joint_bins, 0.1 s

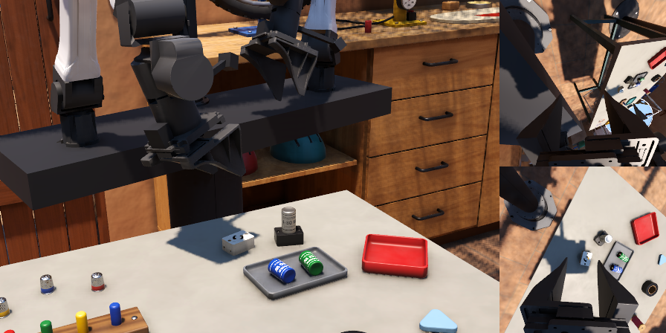R joints -3 21 104 50 72 75, 427 -229 115, 12 30 -95, 96 20 18, 54. L joints 61 -18 137 29 90 -37, 221 68 138, 26 -46 -85, 95 -6 32, 75. Camera 1123 -701 428, -75 56 -35, 60 80 -3

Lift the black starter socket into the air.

128 132 126 126 126 142 184 128 128 128 128 128 128 255
